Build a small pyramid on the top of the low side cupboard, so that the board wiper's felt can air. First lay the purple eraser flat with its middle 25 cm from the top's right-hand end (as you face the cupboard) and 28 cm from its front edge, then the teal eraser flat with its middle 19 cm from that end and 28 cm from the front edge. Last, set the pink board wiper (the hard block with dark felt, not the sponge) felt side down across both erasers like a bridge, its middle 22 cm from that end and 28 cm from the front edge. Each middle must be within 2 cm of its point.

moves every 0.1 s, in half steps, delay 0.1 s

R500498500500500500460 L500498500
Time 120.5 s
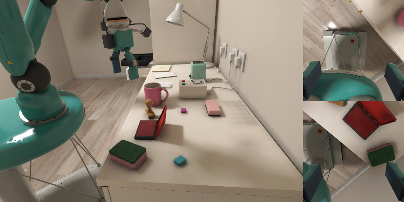C526 R480542382500600500560500420096e415458364 L458533467500600500560500420096e387468479

R512508508500494500460
R532522520500484500460
R555540532500476500460 L500498500
R571550543500470500460
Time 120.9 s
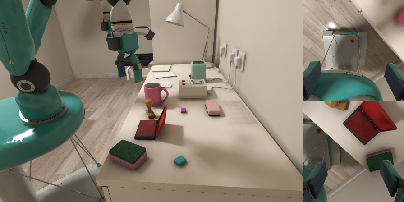C526 R485545385500600500566500425077e419459365 L458533467500600500560500420096e387468479

R576556546500466500472
R578558547502464499500
R579558549502466499500
R579556549500466497500
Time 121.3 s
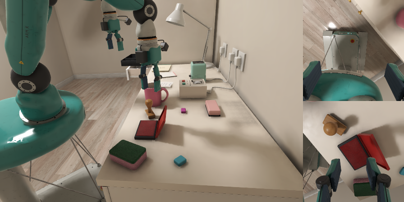C526 R499556393499600500581501441042e439465371 L458533467500600500560500420096e387468479

R579556549500464497500
R578556547502464499500
R576554546502466499500
R572552544500468497500
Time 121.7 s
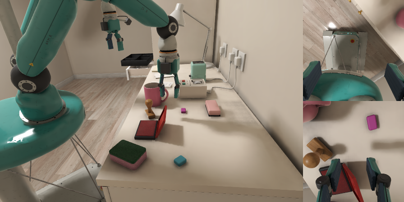C526 R516569404499600500593501464042e458476379 L458533467500600500560500420096e387468479

R562544537500472497500
R548534530500478497500
R530520517500486497500
R512506505
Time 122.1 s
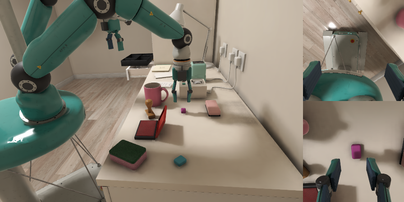C526 R530580413500600500599500485042e470488387 L458533467500600500560500420096e387468479

R503498500500500500500
hold
hold
R499496498
hold
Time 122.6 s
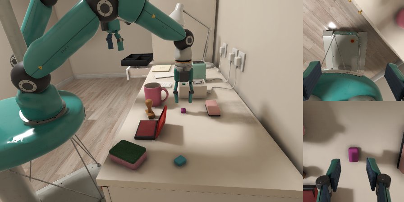C526 R531580413500600500599500486042e471490388 L458533467500600500560500420096e387468479

R499502498
R499526496
R498546494
R499548496
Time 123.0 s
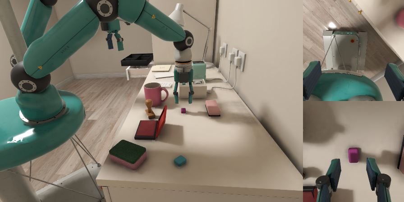C526 R531582413500600500599500486042e472491388 L458533467500600500560500420096e387468479

R499534498
R497516500
hold
hold
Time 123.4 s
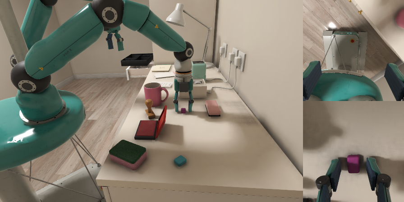C526 R531590413500600500599500486042e474495389 L458533467500600500560500420096e387468479

R500496500502498499470
hold
R499498498500500500500
R499498498
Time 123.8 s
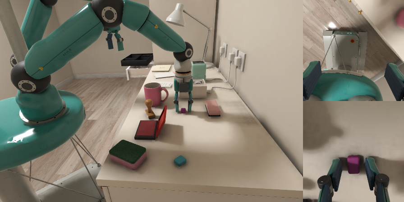C526 R531590413500600501599500487034e474495388 L458533467500600500560500420096e387468479

hold
hold
hold
hold
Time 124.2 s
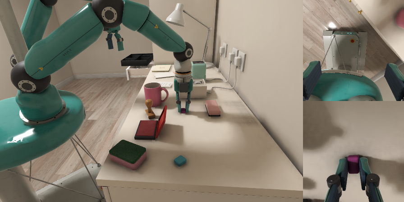C526 R531591412500600500599500487018e474495388 L458533467500600500560500420096e387468479

hold
hold
R500496500
R500494500
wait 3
R499476493
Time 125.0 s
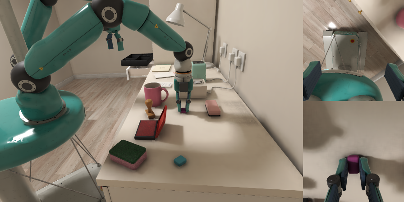C526 R531590413500600500599500487018e474495388 L458533467500600500560500420096e387468479

R503454482
R509448454
R516460425
R520480408
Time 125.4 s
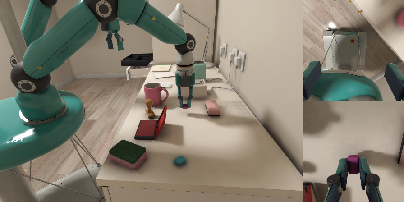C526 R532582406500600500599500487018e472491386 L458533467500600500560500420096e387468479

R522496407
R518514418
R515528436
R510536461
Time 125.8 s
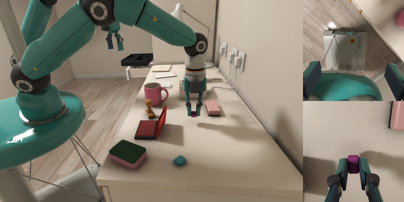C526 R536582389500600501599500487018e472493377 L458533467500600500560500420096e387468479

R504534483
R499524496
R499512498
hold
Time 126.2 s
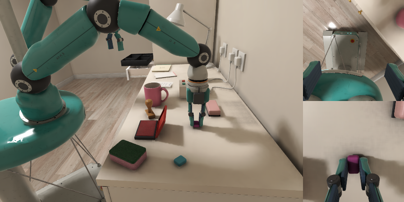C526 R537590384500600500599500487018e474497375 L458533467500600500560500420096e387468479

R500500500500500500519
hold
hold
hold
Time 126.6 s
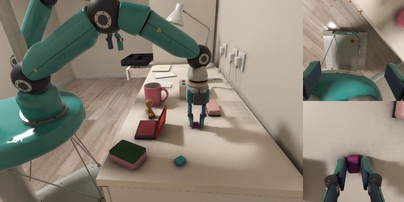C526 R538590384500600500599500487023e475498375 L458533467500600500560500420096e387468479

hold
hold
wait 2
R495468494
R490442485500502500500
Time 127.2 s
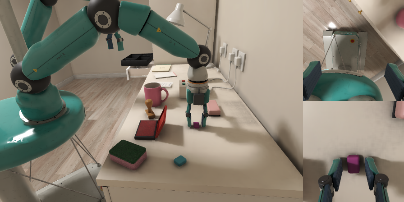C526 R537590384500600500599500487037e475498375 L458533467500600500560500420096e387468479

R482438466500516500500
R474452449500530500509
R469470437500536500500
R465482433500538500500
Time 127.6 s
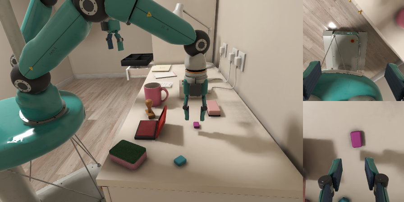C526 R533579376500600500596500472037e469490372 L458533467500600500560500420096e387468479

R464492431500540500500
R464496431500540500500
R464498431498538501500
R464498431498538501500
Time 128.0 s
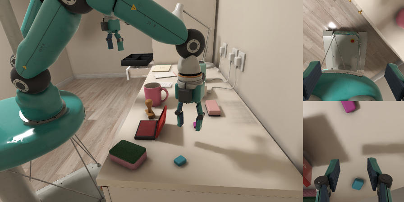C526 R526577361500600500584500446046e463485365 L458533467500600500560500420096e387468479

R464500431500538500500
R465502433500538500500
R470506442500534500500
R475512453498528501500
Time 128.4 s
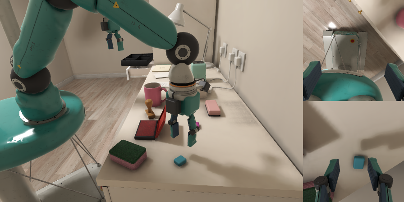C526 R519578346500600500566500424046e458483359 L458533467500600500560500420096e387468479

R486510473498516501500
R495502491500506500500
hold
hold
